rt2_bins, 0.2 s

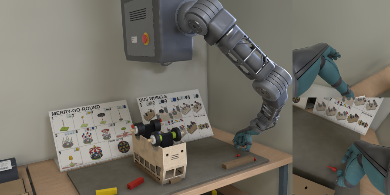R 390 -52 36, -25 1 -97, 3 100 0, 10, tips 18 29 106, 18 65 108, 6 43 74, -10 40 66. L 495 190 552, 0 0 -100, -100 0 0, 96, tips 15 12 123, 21 -106 124, 4 -106 125, -13 -107 122. Base. Camera -603 -1075 589, 43 88 -19, 89 -45 -6

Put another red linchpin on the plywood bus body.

0 127 128 127 128 128 128 228 128 128 128 128 128 128 128 128 128 128 128 128 128 128 128 128 128 128 0 128 128 128 128 128 128 128 128 128 128 128 128 128 128 128
